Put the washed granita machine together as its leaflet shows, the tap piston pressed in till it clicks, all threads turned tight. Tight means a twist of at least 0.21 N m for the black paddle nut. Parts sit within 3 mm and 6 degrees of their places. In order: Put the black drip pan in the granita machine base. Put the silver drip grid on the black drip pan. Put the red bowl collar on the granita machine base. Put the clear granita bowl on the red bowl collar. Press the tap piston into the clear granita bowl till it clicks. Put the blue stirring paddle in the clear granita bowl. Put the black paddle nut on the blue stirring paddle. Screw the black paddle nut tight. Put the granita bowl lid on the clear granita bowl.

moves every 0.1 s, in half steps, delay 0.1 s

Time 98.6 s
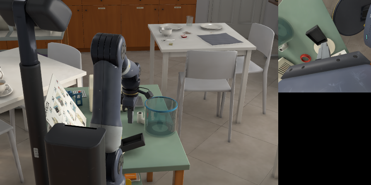C525 R488696586500600500481500402000e474592515

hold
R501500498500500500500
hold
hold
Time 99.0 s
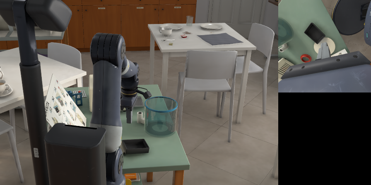C525 R487696586500600500480500402000e473592515

R508512503499492502500
R515528507498482506526
R522542510497472508500
R528550512499466510500
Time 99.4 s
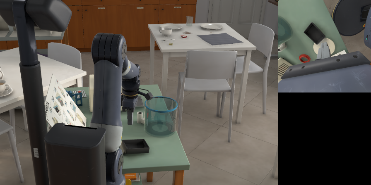C525 R489699586499600499486499401003e475593518

R528554512499464510500
R528558512499464510500
R526564511501466511500
R524570510501468511500
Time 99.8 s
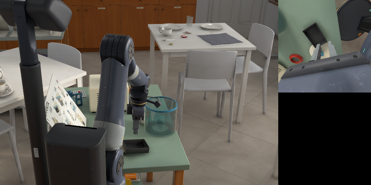C525 R494711589492600496513497401026e480597530

R517564506502476507500
R511554504501486503500
R504530499
R503510499500498500500
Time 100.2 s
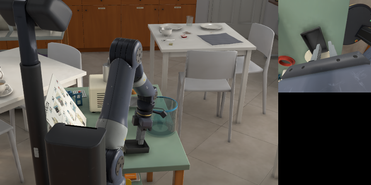C525 R498725591487599494530499405026e487604541

hold
hold
R496512499
R494526498503500499500
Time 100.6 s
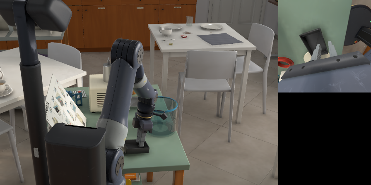C525 R499726591487599494531499405026e487605541

R494534498
R494534498
R494532498
R497524497
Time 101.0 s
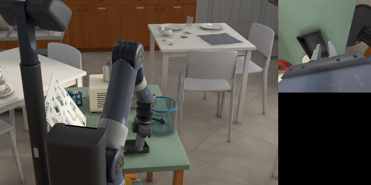C525 R497733591487599495531499405026e488607545

R499512497
hold
hold
R501500498500500500474
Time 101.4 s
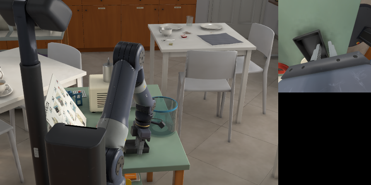C525 R497737590487599495531499405026e488609547

hold
hold
hold
hold
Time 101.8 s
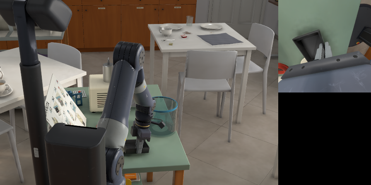C525 R497737590487599495531499405004e489609547

hold
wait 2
R501474498500502500500
R499444497500504500500
R495420496501510498500
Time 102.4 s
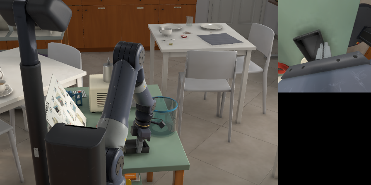C525 R497735590487599495531499405003e488608546

R487408494501516496500
R482408492502524494500
R478414490502530494500
R477424488500532494500
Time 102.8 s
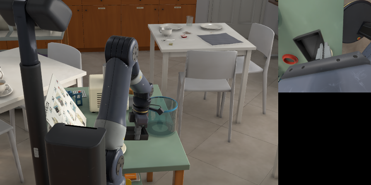C525 R495716589490599498519500402003e482599533

R477430488501534492500
R477438488501532492500
R479442488500530494500
R482452490499526496500
